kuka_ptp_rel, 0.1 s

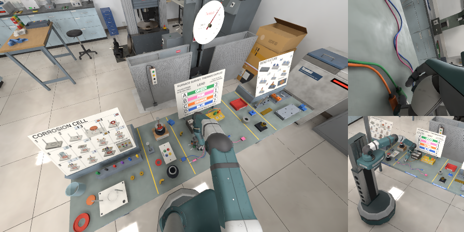R joints -67 79 55 91 139, 241 451 8, -45 -6 -89, 15 -99 -1, 12, tips 17 27 108, 18 65 108, 6 43 74. Torso joints 707. Base. Head 65 55. Camera -30 238 848, 24 52 -82, 91 -42 0

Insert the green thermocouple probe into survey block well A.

PTP_REL {A1 0.14, A2 -0.39, A3 1.33, A4 -0.94, A5 -0.09}
GRIP(13.9)
